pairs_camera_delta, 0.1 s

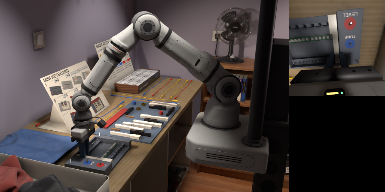R -239 231 1412, 0 95 32, -33 30 -90, 19. Base. Camera 718, 0 -95 -32

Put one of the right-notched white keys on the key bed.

position x=+0 y=+1 z=+1 rotation rx=+0.2 ry=+0.1 rz=-0.1 grip=+11 | base forward=+0 left=+0 turn_left=+0.0
